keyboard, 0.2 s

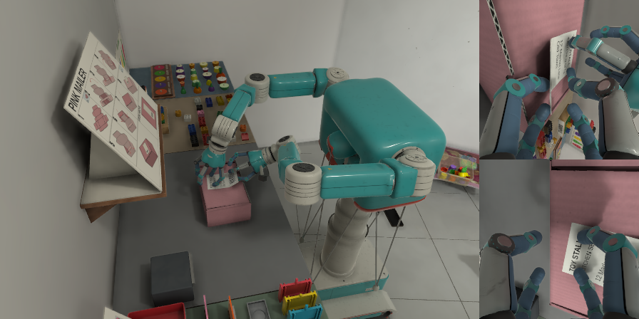R -115 837 901, -33 94 -10, 83 24 -50, 57, tips 0 -35 123, 36 0 123, 0 35 123, -35 0 123. L -19 830 936, -88 48 0, -29 -53 -80, 34, tips 0 24 123, 24 0 123, 0 -24 123, -23 0 123. Base. Camera 1721, 0 64 77, 100 0 0

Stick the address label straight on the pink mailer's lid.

R> a2 q3 z8
